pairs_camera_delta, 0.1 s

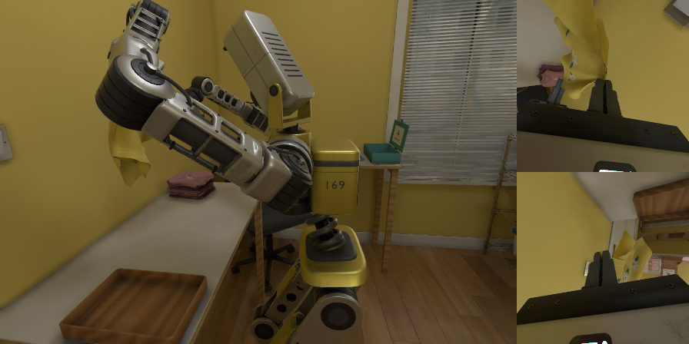R -306 -139 930, -55 77 -34, 83 43 -37, 2. L -338 -209 741, -54 56 62, -83 -48 -29, 3. Base. Camera 1302, -4 -96 -29

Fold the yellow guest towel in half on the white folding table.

R: position x=+1 y=+2 z=+4 rotation rx=+0.4 ry=+0.4 rz=-0.2 grip=+3 | L: position x=+0 y=-1 z=-3 rotation rx=-0.3 ry=-0.4 rz=+0.1 grip=+3 | base forward=+0 left=+0 turn_left=+0.0
